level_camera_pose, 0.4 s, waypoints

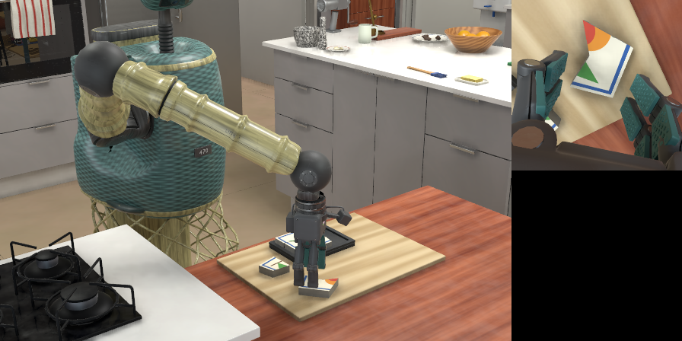R 97 760 1375, 0 100 0, -27 0 -96, 73. Camera 818, -1 36 93, 100 3 0
R524690594500600500473500404073

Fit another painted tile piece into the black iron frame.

R525695594500600500474500403073
